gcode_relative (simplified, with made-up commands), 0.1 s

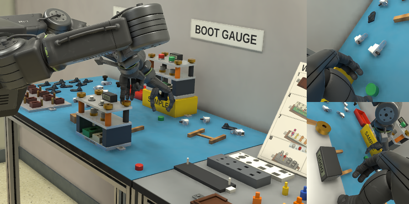R 478 -35 139, -1 0 -100, 72 69 -1, 37, tips 22 14 104, 20 63 105, 6 63 105, -8 34 55, -18 33 50. L 698 96 44, 0 0 -100, -94 35 0, 38, tips 13 -14 104, 20 -64 105, 5 -65 105, -8 -34 56, -18 -33 50. Base. Camera -309 -1332 549, 54 80 -27, 83 -55 4

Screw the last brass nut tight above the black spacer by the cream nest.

T1 G91 G1 X-2.7 Y-6.7 Z0.0 A0.0 B0.0 C0.0 S30.1
T1 M100 (thumb) -1.2 0.4 -0.4
T2 G91 G1 X0.4 Y-0.1 Z-0.3
